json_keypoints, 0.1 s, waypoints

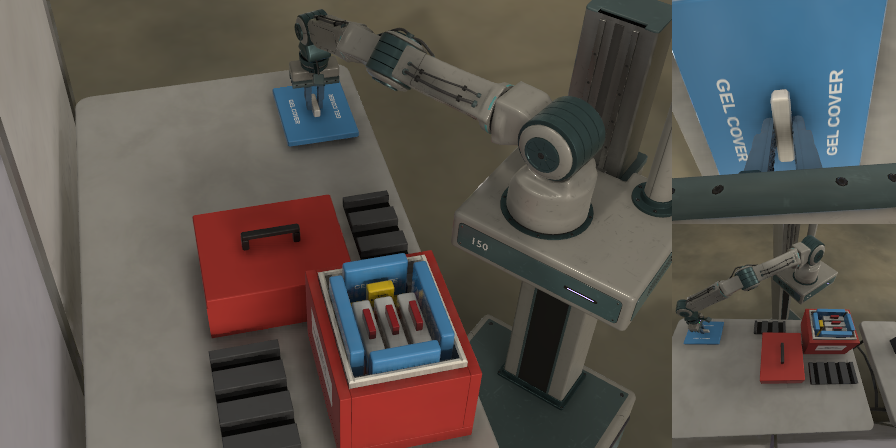R -139 -699 40, -5 -6 -100, 76 -64 1, 16. Base. Camera 1238 435 1391, -56 -44 -70, -61 79 -1
{"arm": {"points": [-133.6, -691.1, 160.0, -152.8, -687.3, 40.2, -125.6, -710.3, 40.4]}, "base": [0.0, 0.0, 0.000]}

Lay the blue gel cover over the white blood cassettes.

{"arm": {"points": [-133.8, -691.4, 160.2, -146.7, -691.9, 40.5, -131.4, -704.8, 40.6]}, "base": [-0.1, 0.1, -0.001]}
